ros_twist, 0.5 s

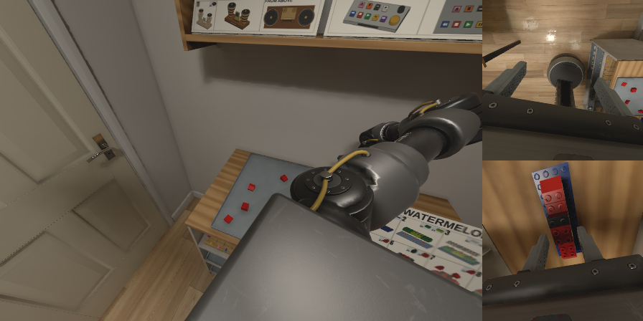R -31 -788 85, 0 0 -100, 29 -96 0, 46. L 585 185 483, 0 0 -100, 0 -100 0, 110. Base. Head -54 41. Camera 99 -70 691, 44 -61 -66, -81 -58 0

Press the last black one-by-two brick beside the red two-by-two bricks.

right_twist: {linear: {x: 0.125, y: 0.080, z: 0.036}, angular: {x: 0.00, y: -0.01, z: 0.08}}
right_gripper: {position: 0.046}
left_twist: {linear: {x: 0.000, y: 0.000, z: 0.000}, angular: {x: 0.00, y: 0.00, z: 0.00}}
left_gripper: {position: 0.110}
cmd_vel: {linear: {x: 0.000, y: 0.000}, angular: {z: 0.000}}
head: {pan: 0.00, tilt: 0.00}
